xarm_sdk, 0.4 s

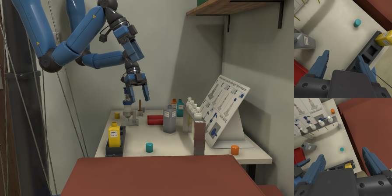R 540 -175 396, 50 5 -87, 9 -100 0, 94. L 490 29 184, 32 -32 -89, -69 -72 1, 68. Base. Camera 829 -1162 466, -24 95 -22, 97 25 -1
right.set_servo_cartesian([540.1, -175.2, 396.1, -179.7, -29.9, 4.9])
right.set_gripper_position(850)
left.set_servo_cartesian([490.4, 29.3, 184.4, 179.3, -27.0, -43.4])
left.set_gripper_position(617)
base.move(0.0, 0.0, 0.0)

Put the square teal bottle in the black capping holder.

right.set_servo_cartesian([540.2, -175.1, 396.1, -179.8, -29.9, 4.9])
left.set_servo_cartesian([522.0, 125.8, 187.2, 179.8, -26.8, -27.7])
base.move(0.1, 0.1, 0.0)
